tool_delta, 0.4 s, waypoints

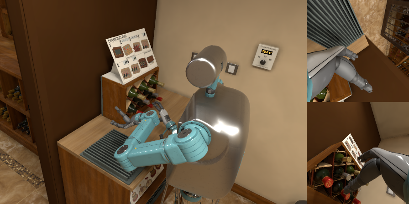R 95 870 1297, -56 27 79, -19 -96 19, 96, tips 15 -11 123, 21 105 125, 4 105 125. L -139 762 1062, -89 -24 38, 20 -97 -14, 96, tips 15 11 123, 21 -104 125, 4 -105 126. Base. Camera 1053, 5 52 85, 100 -10 0

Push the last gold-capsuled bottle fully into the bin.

done
